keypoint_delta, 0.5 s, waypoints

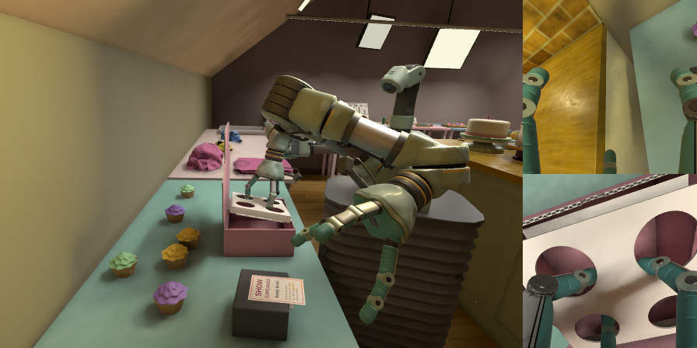R 20 368 835, -19 96 -20, -66 -27 -70, 58, tips 0 -23 145, 39 20 146, -40 20 146. L 101 226 326, -77 50 -39, -36 16 92, 142, tips 0 82 147, 71 -41 147, -71 -41 147. Base. Camera 480, 1 30 95, 100 -4 0

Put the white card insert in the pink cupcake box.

R483555484523493522540524539t500500500i494499500m506499499 L500499500500501500500501500 B500500500
